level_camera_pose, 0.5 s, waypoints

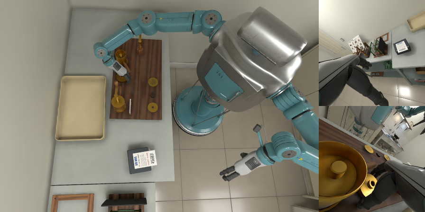R -126 1116 524, 1 100 -1, 81 -1 -58, 83, tips 15 -2 125, 22 96 126, 4 95 126. L 365 804 10, 0 100 0, 76 0 65, 96, tips 15 12 123, 21 -106 124, 4 -106 125. Base. Camera 1142, 8 95 29, 100 -9 0
R469779381501600499581499442083t500500500i500500500m500500500 L591701253500600500576500565096t500500500i500500500m500500500 B500500500

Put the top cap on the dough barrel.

R469779381501600499581499442054t500516500i500484500m500483500
